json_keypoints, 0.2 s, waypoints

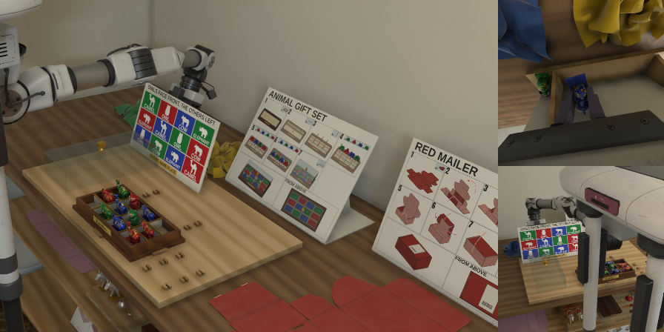R 835 54 112, -48 6 -87, -13 -99 0, 23. Base. Camera -499 -1272 913, 71 55 -44, 63 -77 5
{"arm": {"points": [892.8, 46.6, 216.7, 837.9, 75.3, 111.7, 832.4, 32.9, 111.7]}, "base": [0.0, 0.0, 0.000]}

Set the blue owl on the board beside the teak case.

{"arm": {"points": [912.6, 40.8, 341.3, 876.0, 55.2, 227.5, 873.4, 35.3, 227.6]}, "base": [-0.3, -0.3, 0.000]}
